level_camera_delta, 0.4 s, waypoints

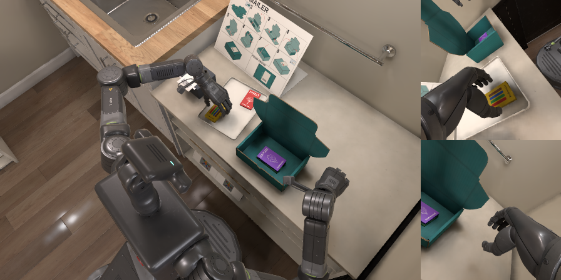R 281 1025 346, 11 98 14, 61 -18 77, 40, tips 15 19 124, 21 75 126, 3 74 125, -13 75 121, -28 77 109. L -75 1156 732, 0 100 -1, -79 0 61, 68, tips 15 -5 124, 21 -88 125, 4 -88 125, -13 -89 122, -27 -87 110. Base. Camera 1979, -8 89 45, 100 9 0

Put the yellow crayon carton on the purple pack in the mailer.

R500500500500500500501t500500500i500500500m500500500l500500500 L500525500500500500499t500500500m500500500r500500500l499496499 B500500500
